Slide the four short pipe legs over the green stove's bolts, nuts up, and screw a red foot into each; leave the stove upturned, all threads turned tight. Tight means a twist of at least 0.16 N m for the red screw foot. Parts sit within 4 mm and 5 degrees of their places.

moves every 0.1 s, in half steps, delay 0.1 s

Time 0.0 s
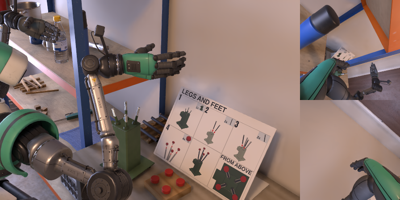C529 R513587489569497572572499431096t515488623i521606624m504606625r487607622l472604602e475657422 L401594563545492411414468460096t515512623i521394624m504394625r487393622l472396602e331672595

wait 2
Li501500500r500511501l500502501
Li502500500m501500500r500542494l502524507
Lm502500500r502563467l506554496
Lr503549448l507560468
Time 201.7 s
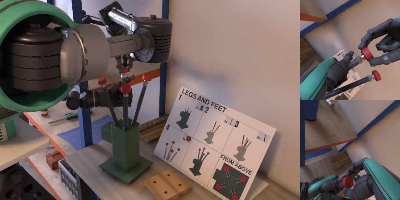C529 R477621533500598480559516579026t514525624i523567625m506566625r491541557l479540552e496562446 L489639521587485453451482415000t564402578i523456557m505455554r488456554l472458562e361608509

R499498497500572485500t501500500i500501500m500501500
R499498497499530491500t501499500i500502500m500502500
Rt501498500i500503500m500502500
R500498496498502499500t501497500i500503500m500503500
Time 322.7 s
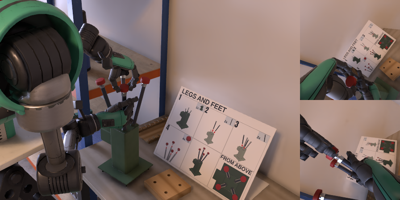C529 R481640512535479591594511467000t563598578i522546571m505546563r488545564l470551577e451625400 L481620495498598520419510442023t513471623i523433624m506432624r490460562l479461556e393587522

Ri500500496m500501497r500500497 L497498503499560513500t507463483i498519494m500519493r500500497l501499498
Ri501500496m500501497l500499498 L497498503498598521500t505467485i498518494m500517493l500500498
Rm500501497r500500497 L497500501497614525500t502473490i498514496m499513495r500499497l500500498
Ri500500497m500501497 L500500500497618525500t501481494i499510498m500509497l500500498
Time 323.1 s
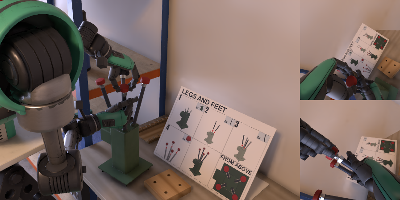C529 R481640512535479591594510466000t563598578i522545566m505547560r488545561l471549575e452625400 L480619496497598521402501483023t516471623i524433625m506433624r491460559l479460553e384581527

Ri500500497m500501497l500499498 L500500500495618524500t500486496i499507498m500506498l500499498
Ri500500497m500501497r499501497 L500500500495618524500t499490498i499505499m500504499r499499499
Ri500500497m500501497 L500500500494616526500t499492498i499503499m500503499
Ri500500497m500501497l500499498 L502500501494616526500t499491498r499499499l500499500
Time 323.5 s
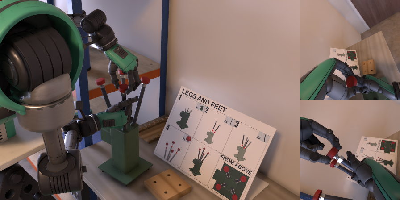C529 R481640512535478591594510466000t564597578i523544564m505547558r488546559l471548574e452625400 L480619496497598522420485558025t516473624i523433625m506433624r490458557l479459551e387574529

Ri500501497m500501497r500501497 L502500501494618526500t500487496i500506498m500505498r500499499
Ri500501497m500501497 L501500498495618524500t500481494i499509497m500508497
Ri500501497m500501497l500499498 L501500498495618524500t500477492i499511497m500510497
Ri500501497m500501497r500501497 L499500497496618526500t500486496i499507498m500506498e602472446
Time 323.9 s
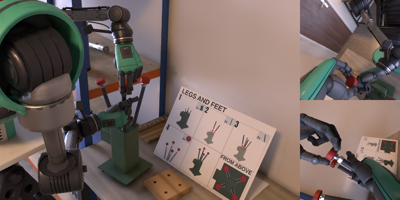C529 R482640512535478591594510467000t564597578i522545561m505546557r487546558l471547573e452625400 L480620496498598522489478597024t516472624i524433625m506433624r490457556l478458551e403572523

Rm500501497 L500500496496618526500t500498500i500501500m500501500e602458440
Ri500501497l500499498 L500498496497602523500t500501500i500499500m500499500e584448446
Rm500501497r500501497 L499498497497560514500t499502500i500498500m500498500
Ri501501497 Lt499502500i500498500m500497500
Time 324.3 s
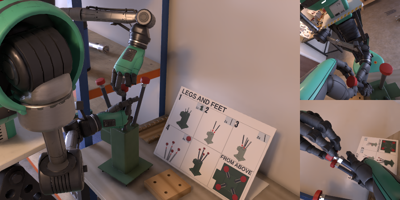C529 R482640512535478591594510467000t564597578i522545559m505546556r488545557l471545571e452625401 L481620496498598521560484578027t517474624i524431625m506432624r490457556l478458551e419564514

Rm500501497l500499498 Lt499502500
Ri500501497r500501497 Li500499500m500499500
Rm500501497
Rl500499498
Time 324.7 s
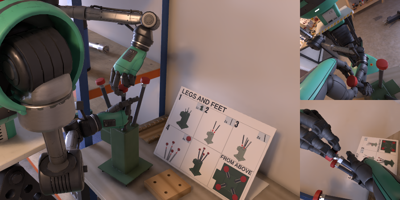C529 R482640512535478591594510467000t564597578i523544558m505545555r488545556l471544569e452625400 L481619496497598520563486576031t516476624i524429625m506430624r490457556l478458551e419564513

hold
Rm500502498r500501497
Rl500500498 L498500499501484496500
L498500499503442488500
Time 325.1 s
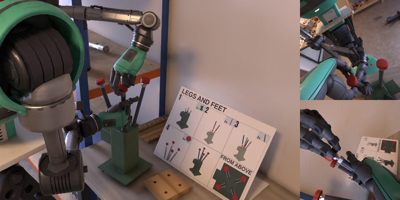C529 R482640512535478591594510467000t564597578i522544557m505545554r488544555l471543568e452625400 L481620496497598520562486577032t516476624i524429625m506430624r490457556l478458551e419564514

L497500501504404480500e425510558
Rl500500498 L497498503503384475500r500500501
L496496500502380473500t500501500r500501502l500501501
L496498499502380473500e397506551
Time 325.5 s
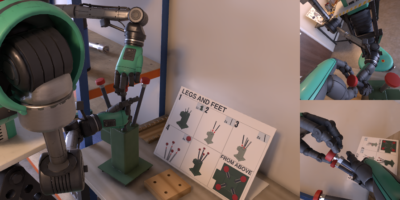C529 R482640512535478591594510467000t564597578i522544557m505545554r488544554l471543566e452625400 L481620496497598522502478598032t516476624i524429625m506430624r490458557l478458551e402567525

Rl500500498 L497498497502382473500r500501502l500501501
L499498497502384473500t499501500m500499500r500502503l501502503
L497498497502388475500t499501500i500499500r500501506l501501505e433516516
Rl500500498 L497498497502388475500e455550499
